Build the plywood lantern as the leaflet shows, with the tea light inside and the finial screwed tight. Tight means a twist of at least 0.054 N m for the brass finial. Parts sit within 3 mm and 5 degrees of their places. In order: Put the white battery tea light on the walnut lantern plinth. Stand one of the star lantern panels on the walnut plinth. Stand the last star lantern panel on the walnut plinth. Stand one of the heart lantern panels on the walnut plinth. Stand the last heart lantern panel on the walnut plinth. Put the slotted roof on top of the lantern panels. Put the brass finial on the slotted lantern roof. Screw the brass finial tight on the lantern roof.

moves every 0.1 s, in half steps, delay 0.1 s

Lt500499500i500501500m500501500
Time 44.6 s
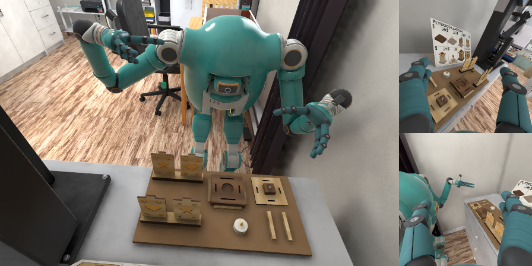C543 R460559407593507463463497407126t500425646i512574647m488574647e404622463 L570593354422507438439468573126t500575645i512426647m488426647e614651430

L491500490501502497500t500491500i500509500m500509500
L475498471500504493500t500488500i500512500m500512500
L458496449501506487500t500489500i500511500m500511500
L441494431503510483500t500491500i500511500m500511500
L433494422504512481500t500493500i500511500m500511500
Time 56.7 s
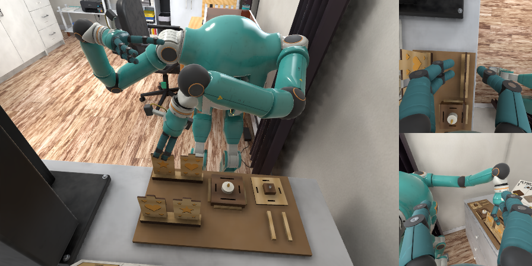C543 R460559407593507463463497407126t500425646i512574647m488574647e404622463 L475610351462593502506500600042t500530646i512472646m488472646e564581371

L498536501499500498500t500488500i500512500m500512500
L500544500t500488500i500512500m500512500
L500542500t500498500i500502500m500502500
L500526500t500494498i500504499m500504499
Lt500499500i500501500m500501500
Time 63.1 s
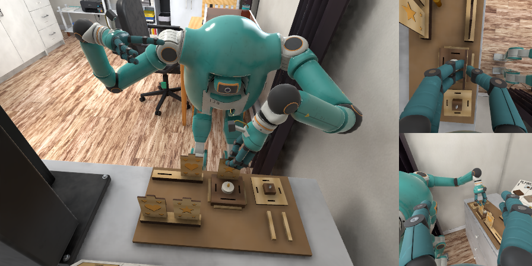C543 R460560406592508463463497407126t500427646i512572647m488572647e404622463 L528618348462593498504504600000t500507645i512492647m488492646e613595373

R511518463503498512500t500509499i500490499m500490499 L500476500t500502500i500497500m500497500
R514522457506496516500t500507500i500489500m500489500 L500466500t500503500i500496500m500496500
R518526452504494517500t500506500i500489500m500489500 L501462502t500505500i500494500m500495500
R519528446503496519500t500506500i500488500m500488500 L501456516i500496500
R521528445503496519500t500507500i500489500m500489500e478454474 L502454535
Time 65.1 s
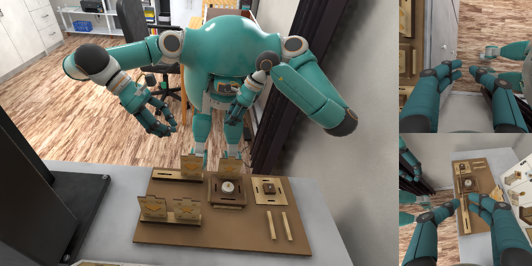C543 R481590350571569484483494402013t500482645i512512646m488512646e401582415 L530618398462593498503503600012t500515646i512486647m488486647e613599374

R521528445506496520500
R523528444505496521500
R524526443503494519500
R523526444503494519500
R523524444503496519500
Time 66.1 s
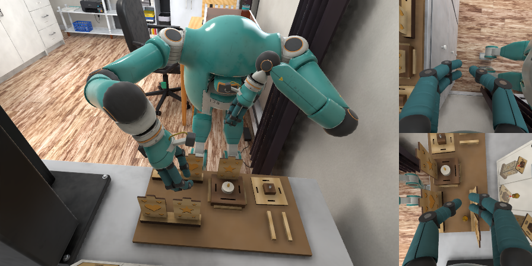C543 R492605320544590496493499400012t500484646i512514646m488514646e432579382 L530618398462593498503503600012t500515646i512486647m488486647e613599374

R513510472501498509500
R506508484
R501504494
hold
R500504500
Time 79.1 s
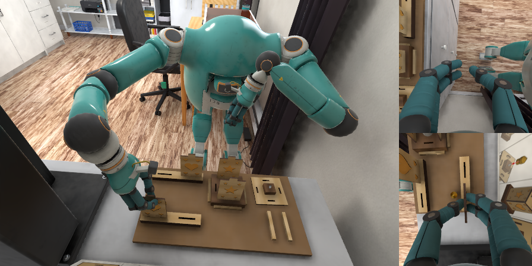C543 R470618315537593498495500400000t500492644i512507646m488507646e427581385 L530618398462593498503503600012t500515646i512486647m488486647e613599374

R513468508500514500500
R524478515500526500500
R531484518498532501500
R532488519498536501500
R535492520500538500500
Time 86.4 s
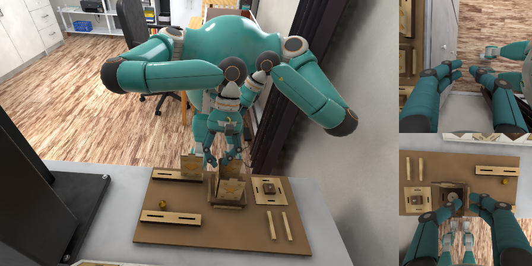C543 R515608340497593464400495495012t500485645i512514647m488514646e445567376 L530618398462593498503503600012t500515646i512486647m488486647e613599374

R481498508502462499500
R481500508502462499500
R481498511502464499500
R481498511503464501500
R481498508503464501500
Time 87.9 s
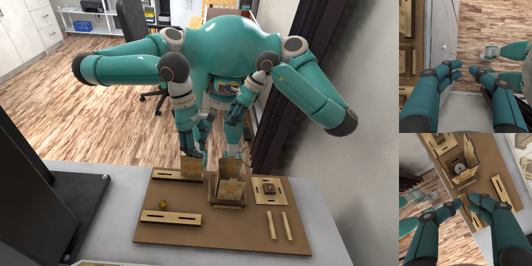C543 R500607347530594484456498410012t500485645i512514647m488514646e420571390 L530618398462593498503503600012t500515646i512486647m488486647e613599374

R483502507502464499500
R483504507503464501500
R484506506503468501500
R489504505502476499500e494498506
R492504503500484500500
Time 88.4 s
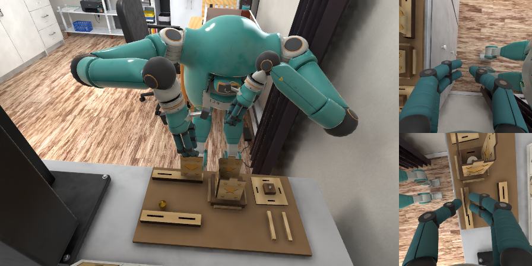C543 R496608349533594496488500401012t500485645i512514647m488514646e418573392 L530618398462593498503503600012t500515646i512486647m488486647e613599374

R497504502
R501506502
hold
R500502500
hold
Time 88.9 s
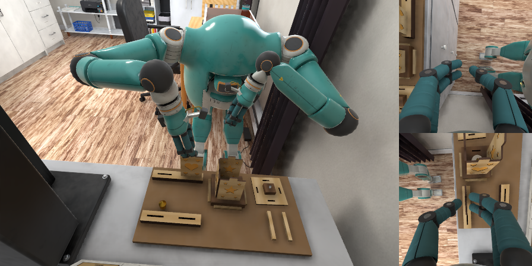C543 R495609350534594498495500400012t500485645i512514647m488514646e417572393 L530618398462593498503503600012t500515646i512486647m488486647e614599375

hold
hold
R500518500
R499536498499500498500
R499544498
R500540500
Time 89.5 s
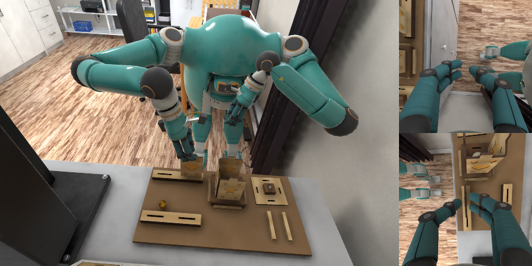C543 R495614350534594498494500400012t500485645i512514647m488514646e417574394 L530618398462593498503503600012t500515646i512486647m488486647e614599375

R503524501
R500508500
hold
hold
Rt500503500i500496500m500497500
Rt500504500i500495500m500496500
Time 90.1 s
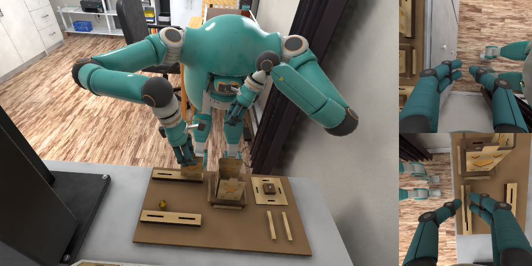C543 R495618350534594498494500400012t500485645i512514647m488514646e416577394 L530618398462593498503503600012t500515646i512486647m488486647e614599375

Rt500504500i500495500m500496500
Rt500504500i500495500m500496500
Rt500504500i500495500m500496500
Rt500504500i500495500m500496500
Rt500499500i500499499m500495500
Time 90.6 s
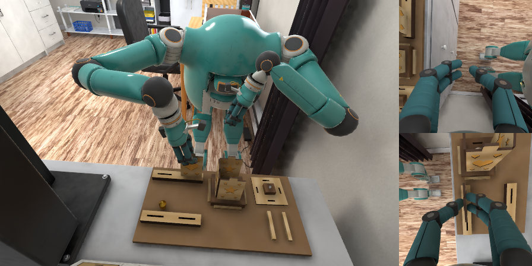C543 R495618350534594498494500400001t500490646i512508647m488509647e416577394 L530618398462593498503503600012t500515646i512486647m488486647e614599375

Rt500507497i500494497m500495498
Rt500515492i500488494m500490495
Rt500522488i500484492m500486492
hold
Rm500486493
hold
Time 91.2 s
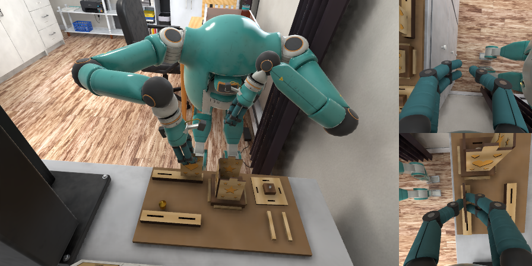C543 R495618350534594498494500400000t500491645i512506646m488507646e416577394 L530618398462593498503503600012t500515646i512486647m488486647e614599375

Rt500519490
hold
R500498500
R500482500
R503466501500502500500
R519466514500514500500
R538474528500526500500
R553480529498532501500
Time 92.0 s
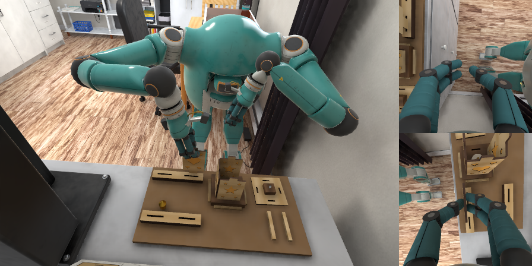C543 R498612352534594495487500401000t500491645i512506646m488507646e417575394 L530618398462593498503503600012t500515646i512486647m488486647e614599375

R562488521498536501500
R570496511498538501500
R574498506500538500500
R574498503500536500500e566488455
R572498502498536501500
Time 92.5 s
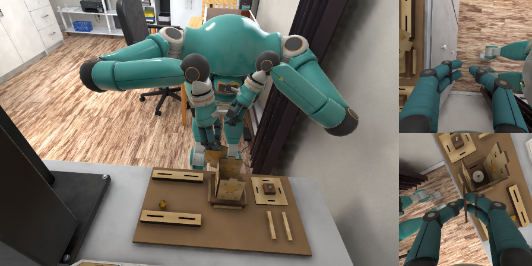C543 R516610356530594484455499411000t500491645i512506646m488507646e427573385 L530618398462593498503503600012t500515646i512486647m488486647e613599375

R572500502498538501500
R573500501498538501500
R573500501498538501500
R573498501498538501500
R573500501498536501500
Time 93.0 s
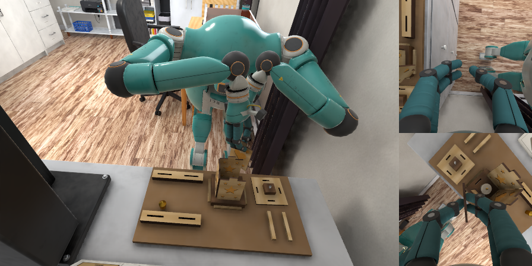C543 R536610356520594474427497432000t500491645i512506646m488507646e449569375 L530618398462593498503503600012t500515646i512486647m488486647e613599374

R570500501498536501500
R554500495498538501500
R537500487498538501500
R512500478498536501500
R492500470497536499500
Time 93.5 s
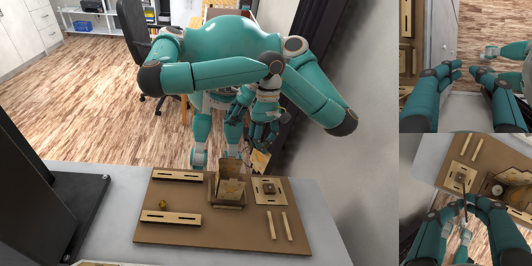C543 R550610354508594468408495462000t500491645i512506646m488507646e471567371 L530618398462593498503503600012t500515646i512486647m488486647e613599374

R472498461497536499500
R455500455498536501500
R447500454498536501500
R448502455498534501500
R459504465498528501500
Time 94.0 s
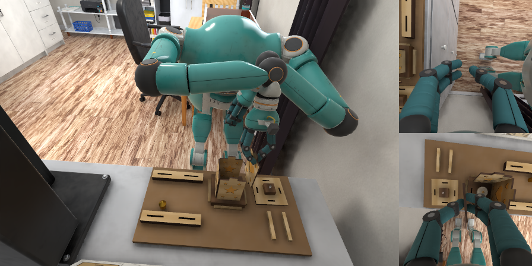C543 R540610343496594466400495496000t500491645i512506646m488507646e470566371 L530618398462593498503503600012t500515646i512486647m488486647e613599374

R473506475498520501500
R487508487
R497508495500504500500
R500506500
R501506502
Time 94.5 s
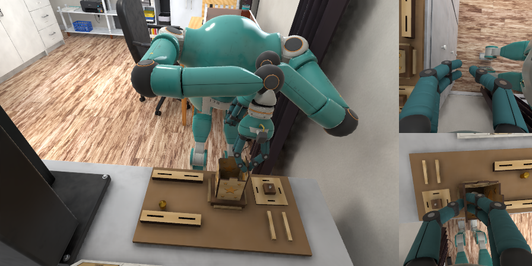C543 R535612338492594466401494509000t500491645i512506646m488507646e467566371 L530618398462593498503503600012t500515646i512486647m488486647e613599374

hold
R500502500
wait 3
R501502502
R502504503
Ri500485493m500485492
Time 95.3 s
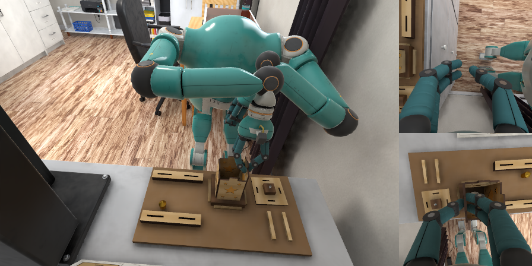C543 R535613338492594466401494509000t500491645i512506646m488507646e467567371 L530618398462593498503503600012t500515646i512486647m488486647e613599374

R500504500
R500506500
R500508500
R500506500
R500504500
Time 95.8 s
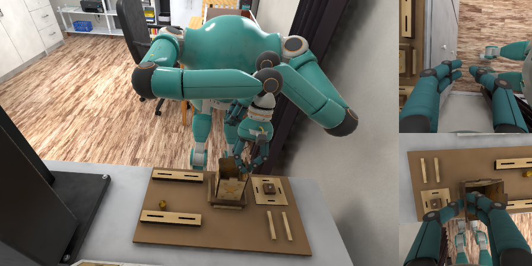C543 R535614338492594466401494509000t500491645i512507646m488507646e467568371 L530618398462593498503503600012t500515646i512486647m488486647e613599374

hold
R500502500
hold
hold
R501508502
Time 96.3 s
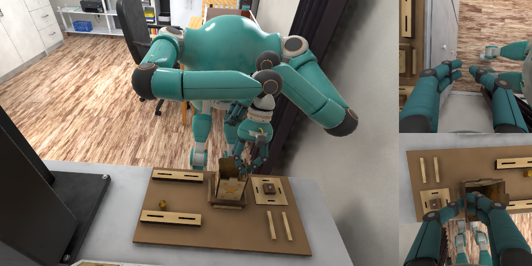C543 R535615338492594466401494509000t500491645i512507646m488507646e467568371 L530618398462593498503503600012t500515646i512486647m488486647e613599374

R501518502
R500516500
hold
R500502500
hold
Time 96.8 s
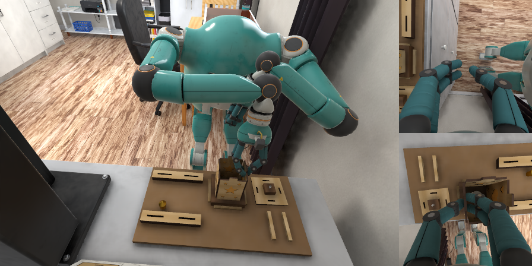C543 R535618338492594466401494509000t500491645i512507646m488507646e467570371 L530618398462593498503503600012t500515646i512486647m488486647e613599374

hold
Rt500510496i500492497m500492497
R500500500t500499500i500499500m500499500
Rt500498500i500501500m500501500
Rt500497500i500503500m500503500
Rt500497500i500504500m500504500
Rt500492500i500510500m500509500
Rt500484500i500517500m500516500
Rt500484500i500518500m500518500
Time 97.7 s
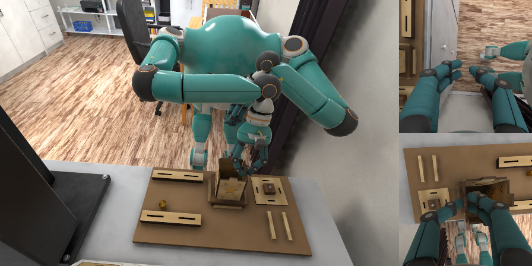C543 R535618338492594466401494509008t500486645i512511647m488511646e467570371 L530618398462593498503503600012t500515646i512486647m488486647e613599374

hold
hold
Rt500498500
hold
R500492500
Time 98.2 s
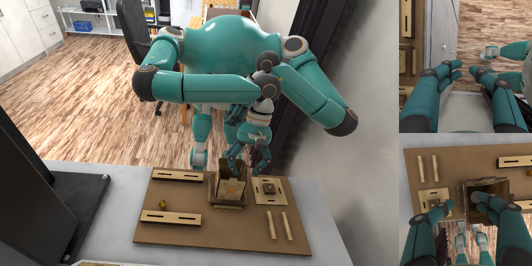C543 R535618338492594466401494509042t500470645i512529647m488529646e467570371 L530618398462593498503503600012t500515646i512486647m488486647e613599374

R500482500
R500472500
R500466500
R512458499503498501500
R532450500506498498500e534464501
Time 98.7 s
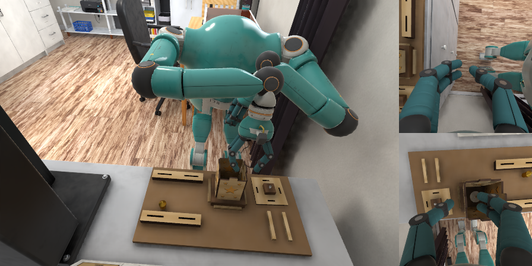C543 R535612338492594466401494508042t500470645i512529647m488529646e467567371 L530618398462593498503503600012t500515646i512486647m488486647e613599374

R555466504508496497500e548456504
R575502505508496497500e565478504
R577538504508496494500
R565564504508496494500
R547580502508496494500
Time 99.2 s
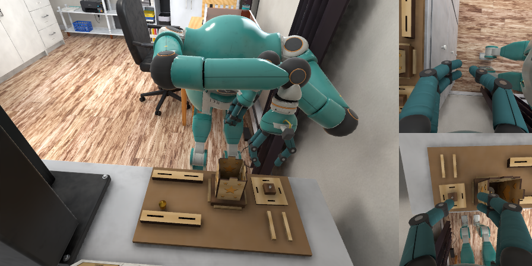C543 R551609339495596473400497505042t500470645i512529647m488529646e481561372 L530618398462593498503503600012t500515646i512486647m488486647e613599374

R534586504508496494500
R523576502507496496500
R514558500
R508538502502498496500
R503520501
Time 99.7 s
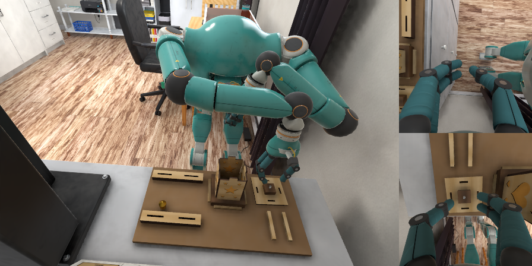C543 R559629340499598479400500502042t500470645i512529647m488529646e489573373 L530618398462593498503503600012t500515646i512486647m488486647e613599374

R500508500500500500500
R500502500
R500502500
hold
R500502500
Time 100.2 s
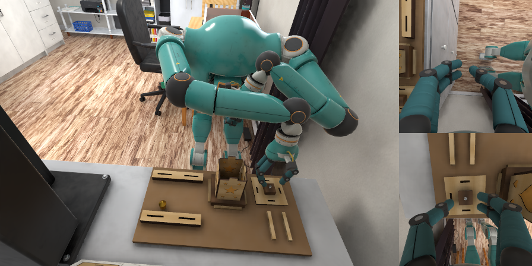C543 R560632340500598480400500501042t500470645i512529647m488529646e489575373 L530618398462593498503503600012t500515646i512486647m488486647e613599374

hold
hold
hold
R500514500
R499528498501500497500
R499534498
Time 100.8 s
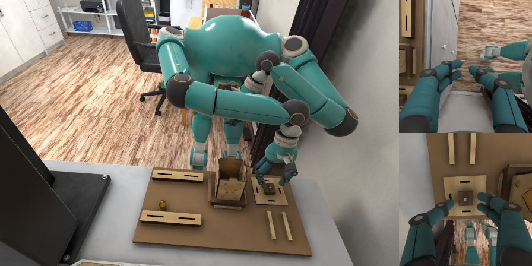C543 R560635340500598480400500501042t500470645i512529647m488529646e489576373 L530618398462593498503503600012t500515646i512486647m488486647e613599374

R500532500
R501522502
R500512500
hold
hold
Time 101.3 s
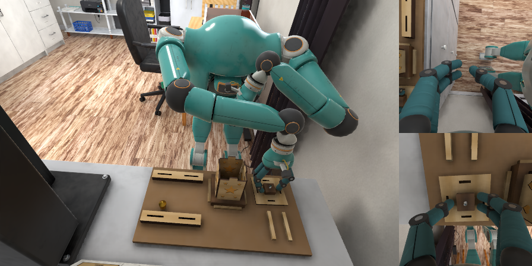C543 R560641340501598480400501502042t500470645i512529647m488529646e488580373 L530618398462593498503503600012t500515646i512486647m488486647e613599374

hold
Rt500508500i500491500m500492500
Rt500512500i500488500m500488500
hold
Rt500505498i500496498m500497499
Rt500513495i500490496m500492497
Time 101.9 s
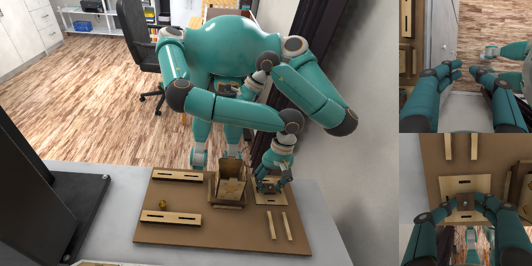C543 R560640340501598480400501501030t500476646i512523648m488523647e488580373 L530618398462593498503503600012t500515646i512486647m488486647e613599374

Rt500520491i500484493m500486494
Rt500520492m500485495
Rt500521491i500482494m500484494
Rt500521492m500484495
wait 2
R500488500
R499472498
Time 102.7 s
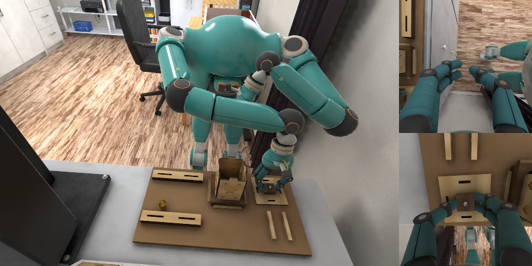C543 R560641340501598480400501501028t500477645i512522646m488523646e488580373 L530618398462593498503503600012t500515646i512486647m488486647e613599374

R492444498
R484420501501502502500
R477404501
R475402502499502503500
R468400500499504503500
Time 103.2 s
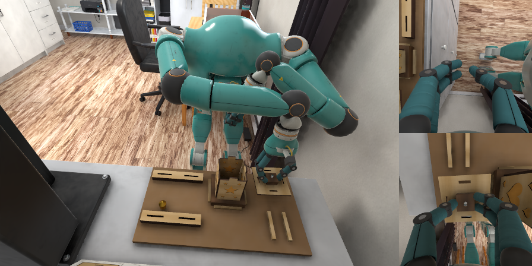C543 R557624340501598480400501502028t500477645i512522646m488523646e485570372 L530618398462593498503503600012t500515646i512486647m488486647e613599374

R461404500
R441426494501502502500
R420452491499502503500
R407480490499504503500
R405504492
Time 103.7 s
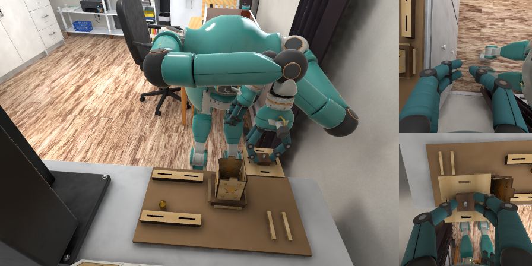C543 R542602339499598479400499505028t500477645i512522646m488523646e473559372 L530618398462593498503503600012t500515646i512486647m488486647e613599375

R425518495
R451520502
R478516503
R493512500501502502500
hold
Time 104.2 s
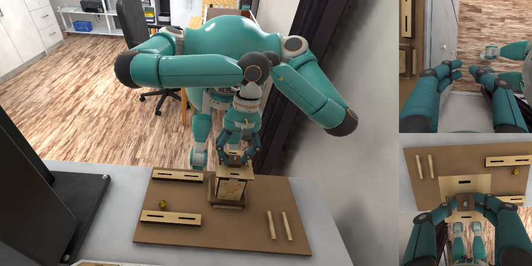C543 R525605338498598479400499506028t500477645i512522646m488523646e457561373 L530618398462593498503503600012t500515646i512486647m488486647e613599374

R500504500
R500504500
hold
hold
hold
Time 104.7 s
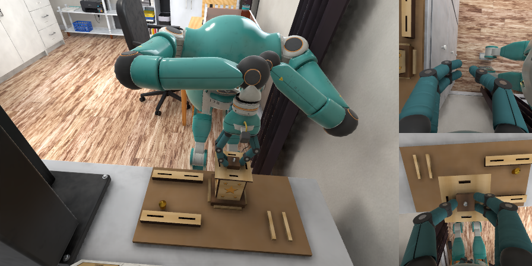C543 R525606338497598480400498507028t500477645i512522646m488523646e457562373 L530618398462593498503503600012t500515646i512486647m488486647e613599374

R503500501502500496500
R504502502503498493500
hold
R500500500
R500502500
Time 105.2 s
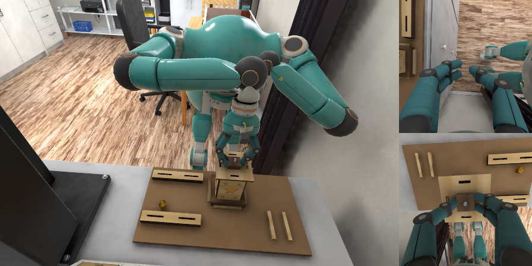C543 R525607339500598481400501506028t500477645i512522646m488523646e456563373 L530618398462593498503503600012t500515646i512486647m488486647e613599374

hold
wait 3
R499500498
R499504498
R500508500
R500508500
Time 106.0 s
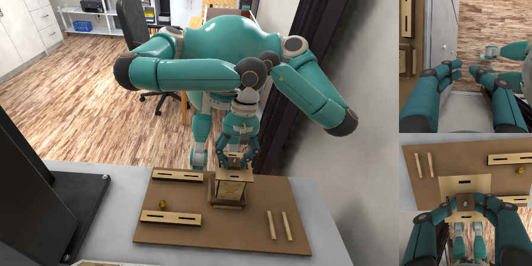C543 R525607338500598481400501506028t500477645i512522646m488523646e456563373 L530618398462593498503503600012t500515646i512486647m488486647e613599374

R500506500
hold
hold
hold
R500506500
R500512500
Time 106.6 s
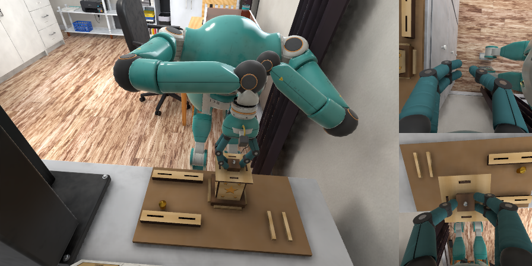C543 R525609338500598481400501506028t500477645i512522646m488523646e456564373 L530618398462593498503503600012t500515646i512486647m488486647e613599374

R500510500
R500504500
hold
R500502500
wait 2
Rt500511497i500491498m500491498
Rt500501500i500499500m500499500
Rt500498500i500501500m500501500
R500502500t500497500i500503500m500503500
Rt500497500i500504500m500504500
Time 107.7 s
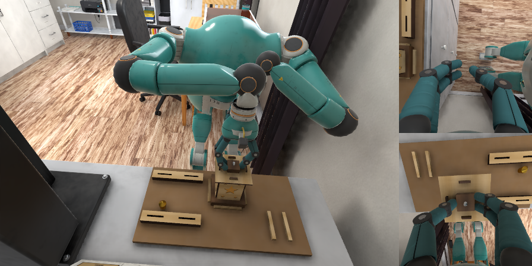C543 R525610338500598481400501506031t500476645i512524647m488524647e456565373 L530618398462593498503503600012t500515646i512486647m488486647e613599374

R500500500t500497500i500504500m500504500
Rm500504500
Rm500504500
hold
hold
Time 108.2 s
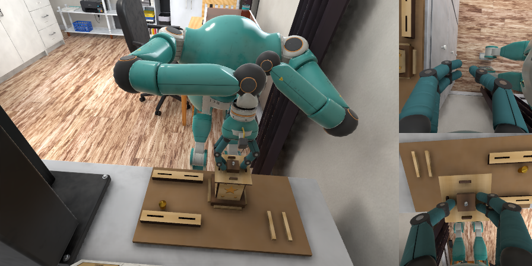C543 R525610338500598481400501506039t500472645i512528647m488528646e456565373 L530618398462593498503503600012t500515646i512486647m488486647e613599374

R500492500
R500476500m500499500
R485460496502502499500t500499500m500499500
R462454490504502499500
R437468482507504500500t500499500
